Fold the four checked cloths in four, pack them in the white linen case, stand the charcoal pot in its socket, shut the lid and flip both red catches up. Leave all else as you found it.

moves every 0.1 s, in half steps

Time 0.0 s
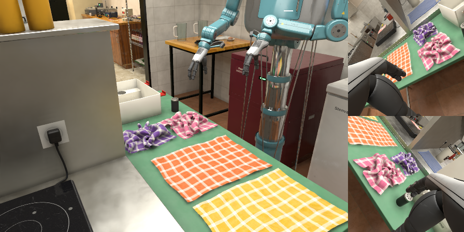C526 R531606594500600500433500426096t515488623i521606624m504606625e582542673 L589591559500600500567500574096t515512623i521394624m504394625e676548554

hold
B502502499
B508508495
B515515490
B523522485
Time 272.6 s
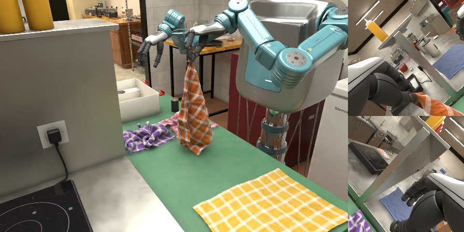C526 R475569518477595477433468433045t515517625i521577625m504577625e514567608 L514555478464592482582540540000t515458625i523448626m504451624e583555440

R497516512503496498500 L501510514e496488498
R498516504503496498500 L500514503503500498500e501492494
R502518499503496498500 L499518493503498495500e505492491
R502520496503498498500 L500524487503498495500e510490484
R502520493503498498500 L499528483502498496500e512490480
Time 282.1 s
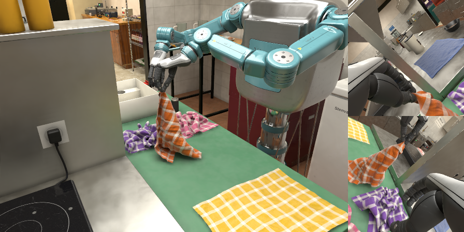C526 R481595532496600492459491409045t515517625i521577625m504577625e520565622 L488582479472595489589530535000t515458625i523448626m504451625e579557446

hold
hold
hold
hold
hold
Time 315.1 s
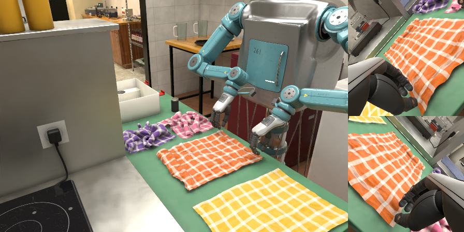C526 R548638510500600501418501442014t515533624i521561626m504561625e530592587 L576638460501600500593500536014t515468624i521439625m504439625e649571418

R462488474500502500500t500493500i500507500m500507500 L462486481500496500500t500507500i500493500m500493500
R452486469t500487500i500512500m500512500 L453486476500494500500t500512500i500488500m500488500
R454490470498502501500t500487500i500513500m500513500 L453490476500492500500t500513500i500487500m500487500e466496496
R455492472498502501500t500491500 L455492479500492500500
R455496472e485484484 L457494478500494500500
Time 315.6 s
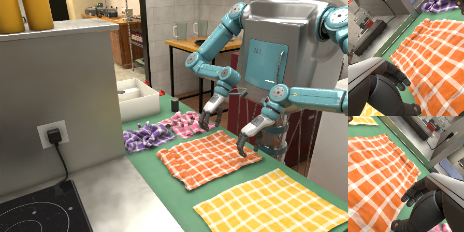C526 R536635502500600500417500444042t515518624i521576626m504576625e527589584 L564635455501600500591499542042t515482624i521424625m504424625e641570417

R454496470498502501500e485484484 L456498476500494500500
R455500472498504501500e488486484 L453500476500492500500
R455502472 L450502476500492500500
R452504469499502498500 L448504472498494501500
R450508468500504500500 L448508472498494501500
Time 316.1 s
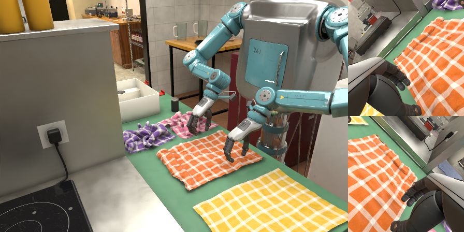C526 R524635494500600500416500446044t515518624i521576626m504576625e524585579 L551636448501600500588500547044t515483624i521424625m504424625e633571418

R451514470500504500500 L448514472501494502500
R459518474 L454518478501494502500
R468522482500502500500 L465524482500494500500
R481534489 L483536491
R493542495498502501500 L495544497e490514510
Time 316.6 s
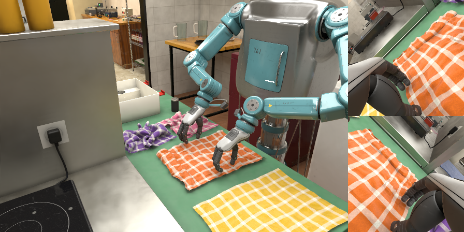C526 R515642489500600500415500448044t515518624i521576626m504576625e525585574 L543643443501600501586499551044t515483624i521424625m504424625e626574421

R500532500 L500530500e495508507
L499510498e497502502
hold
hold
hold
R500502500
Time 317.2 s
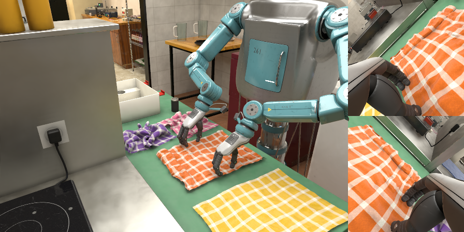C526 R515645489500600500414500448044t515518624i521576626m504576625e526586574 L542645443501600500586499551044t515483624i521424625m504424625e626575422

R500504500 L500502500
R500506500 L500506500
R500506500 L501506502
R500506500 L501506502
R500506500 L500506500
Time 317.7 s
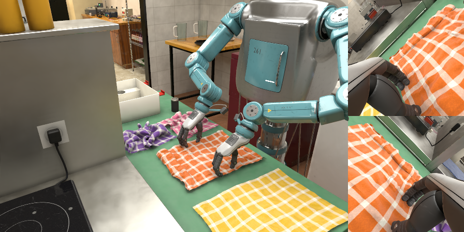C526 R515646489500600499414499448044t515517624i521576626m504576625e526587574 L542646443500600500586500551044t515483624i521424625m504424625e626576422

R500506500 L500506500
Li500500501
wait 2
Rt500506500i500494500m500495500 Lt500494500i500505500m500504500
Li500506500
Ri500494500 Lm500504500
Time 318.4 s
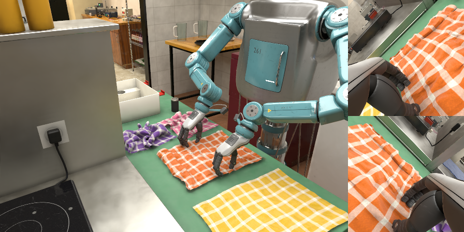C526 R515646489500600499414499448036t515521624i521571626m504572625e526587574 L542646443500600500586500551036t515479624i521428626m504427625e626576422

Rt500504500i500494500m500496500 Lt500495500i500506500m500504501
Rt500504500i500494500m500496500 L502508499i501506500m500504501
Ri500494499m500496500 Lt500495500i501506500m500505500
Rt500504500i500494499m500496500 L503508500t500495500i500506500m500506500
Rt501505500i500495500m500496500 Lt500495500i500506500m500505500
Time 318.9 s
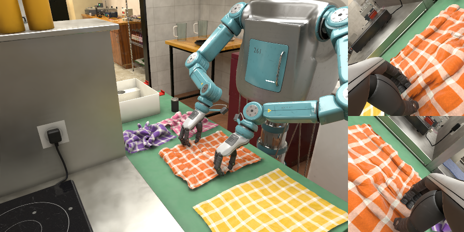C526 R515646489500600499414500448025t514525624i521563625m504566625e526587574 L542646443500600500586500551022t515473625i521437626m504435625e626576422

Rm500496500 L503506500t500495500i500506500m500505500
Rt501505500i500496500m500496500 Lt500495500i500506500m500505500
Rt500505500i500495500m500496500 Lt500495500i500506500m500505500
Rt500505500i500495500m500496500 L502508499t500494500i500506500m500505500
Rt500505500i500495500m500496500 Lt500494500i500507500m500505500
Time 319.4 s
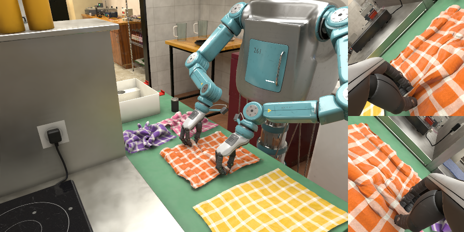C526 R515646489500600499414500448012t515531625i521556626m504560625e526587574 L542646443500600500586500551007t515466625i521446626m504443625e626576422

Rt500505500i500494500m500496500 Lt500494500i500507499m500505500
Rt500505500i500494500m500496500 Lt500494500i500507499m500505500
Rt500506500i500494499m500496500 L503506500t500493500m500505500
Rt500506499i500494498m500496500 Lt500498499m500506500
Rt500506500m500496501 Li499502499m500506499
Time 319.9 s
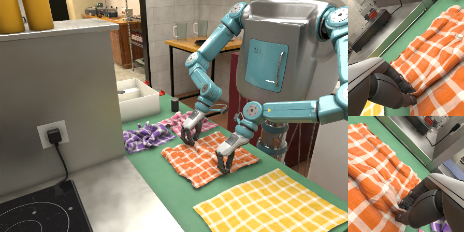C526 R515646489500600499414500448001t514536625i521550625m504554625e526587574 L542646443500600500586500551000t515464626i522450626m504450626e626576422

Rt501501499m500495500 Lt501488496i499508497m500503498
R500508503m500495500 Lt502479493i498511495m501503497
R500508503t501504499i499498499 Lt503473490i498514493m501505496
Rt501512497i499496498m500499498
R501506502t502519494i499491496m500497497
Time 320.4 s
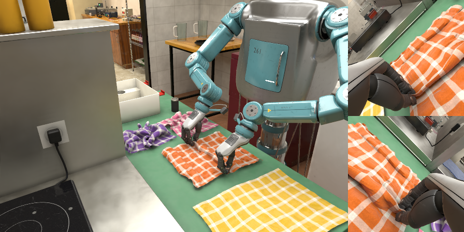C526 R515646489500600499414499448000t514536625i521550625m504551625e526587574 L542646443500600500586500551000t514463625i521451625m504451625e625576422

Rt503524491i498487494m500495496
R498506501m500494497
hold
L502508499
hold
R498508501 L502506499
hold
hold
R498506501
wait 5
L502508499
hold
hold
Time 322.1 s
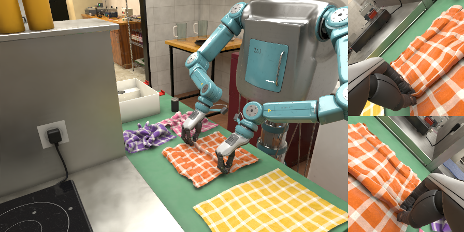C526 R515646488500600499414499448000t512537624i517551625m504551625e526587574 L542646443500600500586500551000t514463625i521451625m504451625e625576423

R498484501500498503500 L502486499497500502500
R497462500498496504500 L502464499497500505500
R495446497497496505500 L497448500495502507500
R495446497497498505500 L496446498497502505500
R493448495498498507500 L495448497497504505500
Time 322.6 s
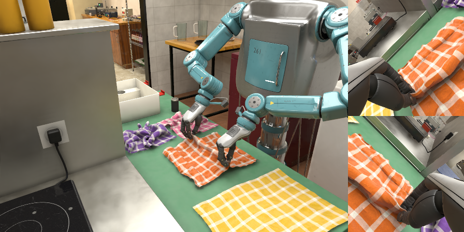C526 R515637488496600497416496446000t512537624i517551625m504550625e524585575 L542637443496600497586505550000t514463625i521451625m504451625e627573420

R492450493498496507500 L495452497496504508500
R491452492495496507500e483480498 L491452495496502508500e501480489
R485452491495498507500 L487450493496502508500e496478488
R481452489495498507500 L483452491495502507500
R479454486495498507500 L477454487495502507500
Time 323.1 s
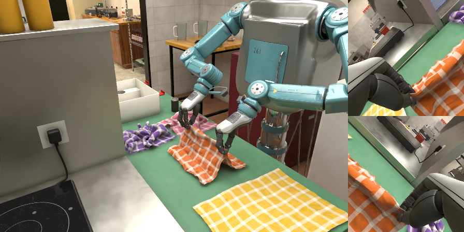C526 R511624486490599493418488445000t512537624i517551625m504550625e520580575 L539624441489599494587512548000t514463625i521451625m504451624e628568417

R476454486496498508500 L475454484496502508500
R475456484496498508500 L475456484496502508500
R474460483495498507500 L472460484496502508500
R471462482493498508500 L472462484496502508500
R471466482493498508500 L471466482496502508500
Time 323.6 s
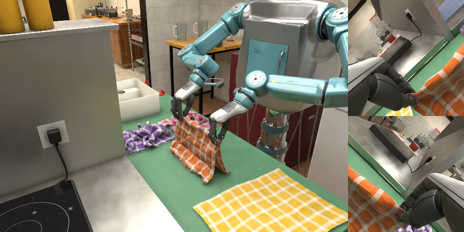C526 R504612481484598489420480444000t512537624i517551625m504550625e517576573 L531613437482598491587520545000t514464625i521451625m504451624e625565416

R471468482495498509500e488478491 L470466481495502509500
R468468479495498509500 L467470480495502509500
R464470480495500507500 L465470479496500508500
R463474479495500507500 L463472479496500508500e482486499
R461474477493498508500 L461474477496502508500
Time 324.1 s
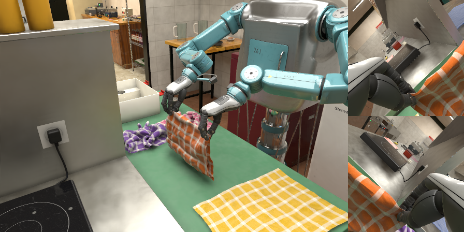C526 R495604476477596484422472444000t512537624i517552625m504550625e515571570 L522604431475596487585528544000t514464625i521452625m504451624e622562416

R460476475493498508500 L460476475495502509500
R461480477495498507500 L461480477496500508500
R475488484497500505500 L475488484498500507500
hold
hold
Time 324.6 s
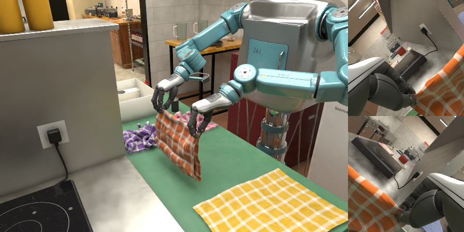C526 R487600471473594480424466445000t512537624i517552625m504550625e514569568 L514600427469594485584535542000t514464625i521452625m504451624e618561416

R501500502 L501500502500500500500
hold
hold
R500500500
hold
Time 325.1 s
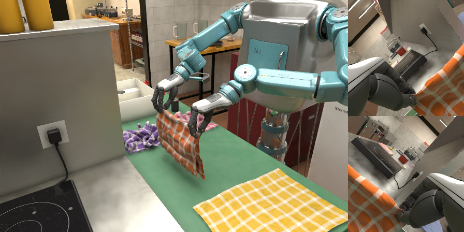C526 R487600471472594480424466445000t512537624i517552625m504550625e514569568 L515600427469594485584535542000t514464625i521452625m504451624e618561416

hold
hold
hold
hold
hold
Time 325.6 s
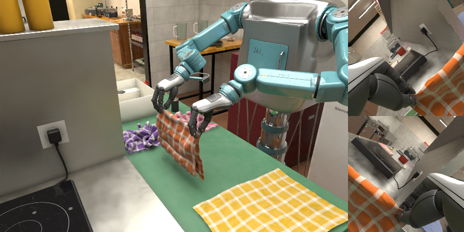C526 R487600471472594480424466445000t512537624i517552625m504550625e514569568 L515600427469594485584535542000t514464625i521452625m504451624e618561416

hold
hold
hold
hold
hold
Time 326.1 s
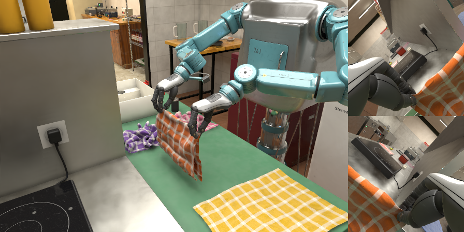C526 R487600471472594480424466445000t512537624i517552625m504550625e514569568 L515600427469594485584535542000t514464625i521452625m504451624e618561416

hold
hold
hold
hold
hold
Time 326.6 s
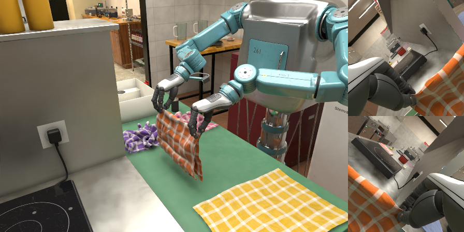C526 R487600471472594480424466445000t512537624i517552625m504550625e514569568 L515600427469594485584535542000t514464625i521452625m504451624e618561416

hold
R517496509502500496500 L516496510502500496500
R535492521507500492500 L535492521505500491500
R544492527508500491500 L543490525506500488500
R544494527508500491500e494496512 L542492528504500489500
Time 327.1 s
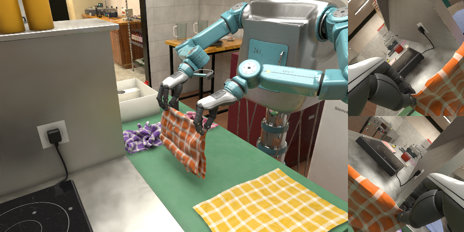C526 R493599475476596483423471444000t512537624i517552625m504550625e514569569 L521599430474596487586529543000t514464625i521452625m504451624e621560415

R543494525507498489500e495494509 L541494526504500489500
R543494525507500489500e496498508 L541494526506500488500
R543496525507500489500 L541494526506500488500
R543496525508500491500 L543496525506500488500e514488492
R543496525507500492500 L541496526505502491500e512486493
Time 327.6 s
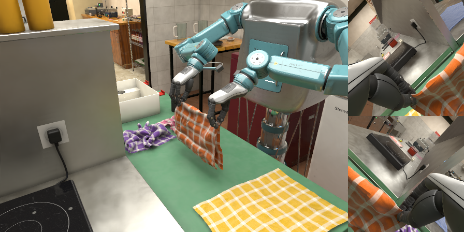C526 R505598482485598489421482442000t512537624i517552625m504550625e513569571 L532597438484598492588518544000t514464625i521451625m504451624e624557413

R543498525505500491500 L541498526505500491500
R544500527507500489500 L543500525506500488500
R544498527510500490500 L543500525506500488500
R547500527510500490500 L547500527506500488500
R551500529507500489500 L550502532506500488500
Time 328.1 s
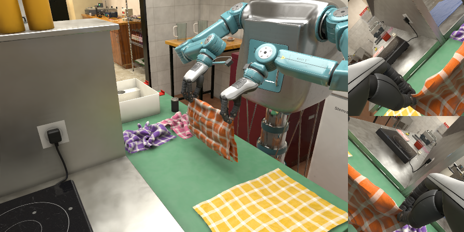C526 R517597489493600496420492441000t512537624i517551625m504550625e514571572 L544597445493600496589508544000t514463625i521451625m504451624e628556412

R556502532507500489500e503506500 L554502533506500488500
R556502532509500488500 L554502533506500488500
R553504532509500488500 L553502532507500487500
R551504529509500488500 L549504530507500487500
R543506525509500488500e502498496 L544506527506500488500e503494498
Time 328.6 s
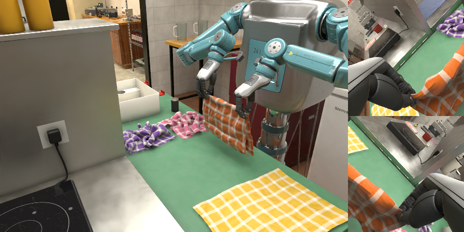C526 R532598498504600502419504441000t512537624i517551625m504550625e516574572 L558598454504600502590496544000t514463625i521451625m504451624e631556412

R535506521510500490500e492484496 L535506521504500486500
R521508514508500491500e490482497 L521508514506500488500
R508512504507500492500e493488501 L507512505505500491500
R487524493503500495500e491486507 L488524491
R472534484e493492511 L472534481500500497500
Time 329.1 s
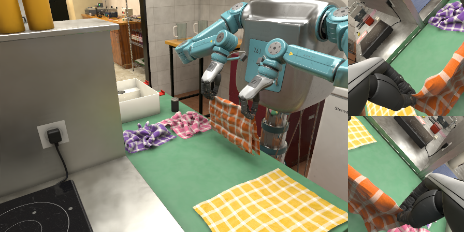C526 R536601500511599508420514441000t512537624i517551625m504550625e514570572 L563601456513599506589486544000t514463625i521451625m504451624e631556412

R464536480 L464536480
R463534479 L463534479
R461532477 L464532477
R463530476 L464530477
R464528477 L463530479
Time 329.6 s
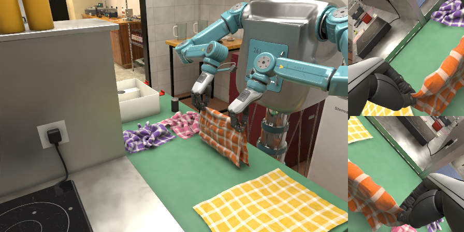C526 R526610495511599509420514441000t512537624i517551625m504550625e514570573 L553610450513599506589485544000t514463625i521451625m504451624e627559413

R465530479 L463530479
R465532479500500500500 L465532479
R467534480 L465532479500500500500
R467534480 L467534480
R467534480499500498500 L467534480500500500500
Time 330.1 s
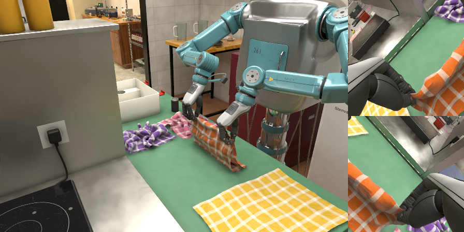C526 R517619489511599509420515441000t512537624i517551625m504550625e515572571 L544619445514599506589485544000t514463625i521451625m504451624e623563416

R467534480 L467534480
R467534480502500499500e503498485 L468534479
R467534480 L470536481502500499500
R467534480 L468536479
R468536479 L467534480
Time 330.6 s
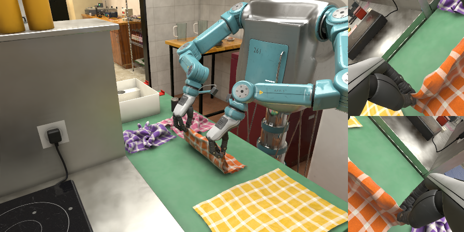C526 R508628484513599510421516442000t512537624i517551625m504550625e517572567 L535628439515599507588483544000t514463625i521451625m504451624e617566419

R467534480 L467534480
R467534480500500500500 L467534480500500500500e471506515
R467534480 L467534480
R468534479499500498500 L467532480500500500500
R467534480 L468536482
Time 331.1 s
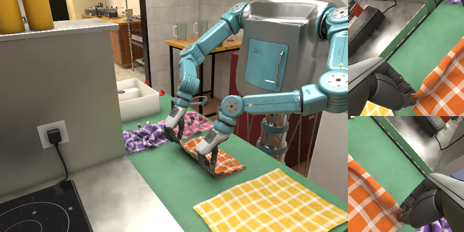C526 R500637478514599510421517442000t512537624i517551625m504550625e520574560 L527637434516598508588483543000t514463625i521451625m504451624e610568424

R467534480500500500500 L467534480500500500500
R470530481 L470532481
R482518486500500500500 L480520488500500500500
R493506495
hold
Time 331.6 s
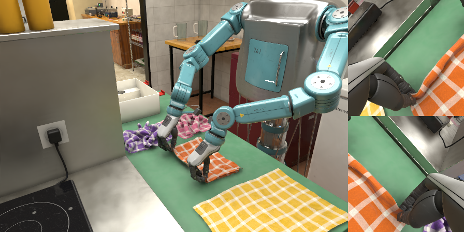C526 R494644475514598511421518442000t512537624i517551625m504550625e524573553 L520644431516598508588482543000t514463625i521451625m504451624e604570429

R500500500
hold
hold
hold
R500504500t505517494i503489496m501498498 L499504498t503479493i499510496m500501499
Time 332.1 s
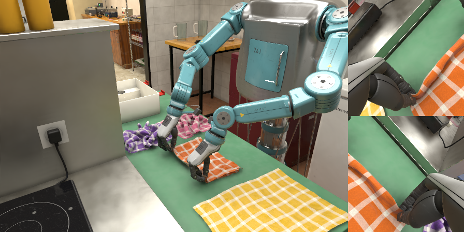C526 R494644475514598510421517442000t512537624i517551625m504551625e524573553 L521644431516598508588482543000t514463625i521451625m504451624e604570429

R499508498t504502498i503502499m500510500 L498508497t502496498i500494501m500489501
Rt503485500i502520500m500522501 Lt501514499i500478501m500478501
R500502500t502480500i501525500 Lt501520499i500474500m500476501
Rt500480501m500516500 Lt501520499i500478498m500483500
Rt500490500 Lt500510500
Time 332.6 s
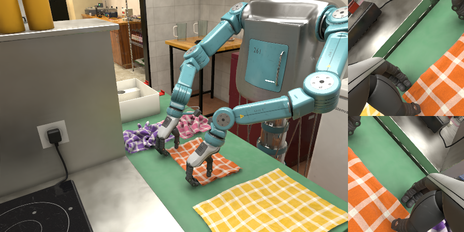C526 R494645474514598510421517442041t515519624i521575625m504574625e524574553 L520645430516598508588482543041t515481624i521426625m504425625e604571429

Rt500497500 Li500496500
hold
hold
hold
R501466502498498501500 L500468500498504504500
R501436504497492505500 L503436500498508507500
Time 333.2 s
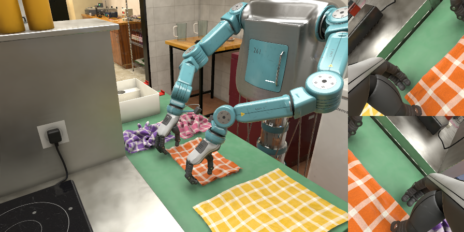C526 R494640475513599510421516440044t515517624i521577625m504577625e523573554 L520640430514599507590484542044t515483625i521424625m504424625e605570428

R502426506495486507500e464476538 L503428500498514507500
R505438509495480504500 L503438500499518506500
R507444512496474501500 L503444498499522506500e519468472
R511446517496472501500 L508446497499526506500
R516446523495470504500 L509448498499526506500
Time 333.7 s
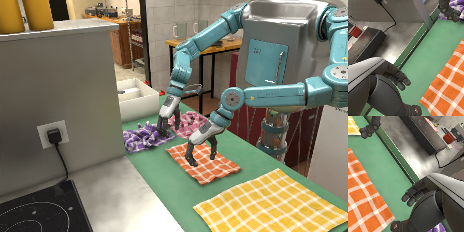C526 R495624478507599507435510425044t515517624i521577625m504577625e515568565 L521624430509600503597490524044t515483625i521424625m504424625e610562420

R521450527495470504500 L510450500499526506500
R526454530496470501500 L513454500499526506500
R529456533496470501500 L513456500501526504500
R533460538496470501500 L514460499501526504500
R537462540497470502500 L517464499499526506500
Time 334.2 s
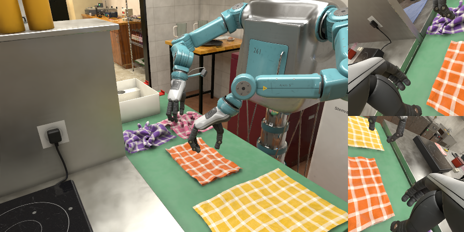C526 R503612487503600504458505409044t515517624i521577625m504577625e510564579 L525613430505600501600495500044t515483625i521424625m504424625e617557415

R540468545495470504500e489480557 L520466500499526506500
R544472549494470502500 L520472500499528506500
R548480554496470501500 L522478498499528506500
R546486552496472501500 L520484500501524504500
R532492534497482500500 L514492499501514502500
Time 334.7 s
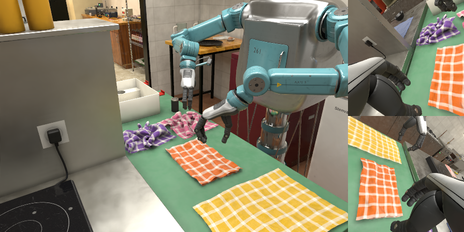C526 R514606500500600500483500401044t515517624i521577625m504577625e509561595 L530606429500600500597500477044t515483625i521424625m504424625e624554413

hold
hold
R499500498 L500500500500500500500
hold
hold
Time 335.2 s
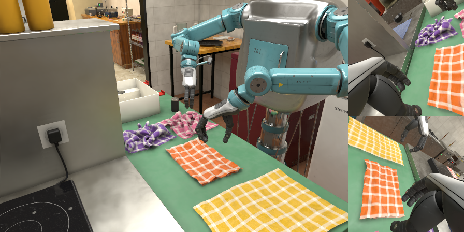C526 R515606500500600500484500401044t515517624i521577625m504577625e509561596 L530606429500600500597500476044t515483625i521424625m504424625e624553412

R499504498 L500506500
R499518498e505536496 L499520498e500536503
R500536500e508568497 L498536501e499568506
R500552500e508580497 L500550500e499582506
R497554500e508578497 L499554498500500500500e499580506
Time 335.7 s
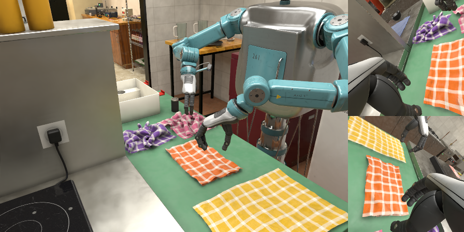C526 R515614500501600500484500401044t515517624i521577625m504577625e510572596 L530615429500600500597500476044t515483625i521424625m504424625e624565413

R500552500e508574497 L500554500e498574504
R501546502e503566495 L500546500e497566502
R500542500e502564496 L500540500e498564501
R500536500e501564494 L500536500e498564501
R500522500e499554493 L500522500e497554500
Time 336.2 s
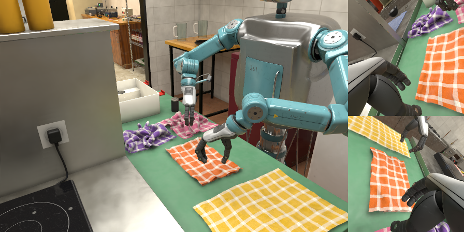C526 R515626500501600500484500401044t515517624i521577625m504577625e511590595 L530626429500600500597500477044t515483625i521424625m504424625e624583414

Re502530493 Le497532502
R501500502 L500498500
hold
hold
hold
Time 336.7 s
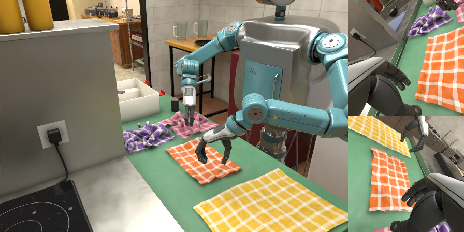C526 R515626500500600500484500401044t515517624i521577625m504577625e511594595 L530626429500600500597500477044t515483625i521424625m504424625e624587414

R509504483501490502500t500498500i500501500m500501500 L489504511500512500500t500501500i500499500m500499500
R520506467501480502500i500502500m500502500 L477506523500524500500t500502500i500498500m500498500
R523510459500474500500 L470510529500530500500
R522512460500474500500 L470512529500530500500t500501500
R523514459500476500500 L472514529500528500500
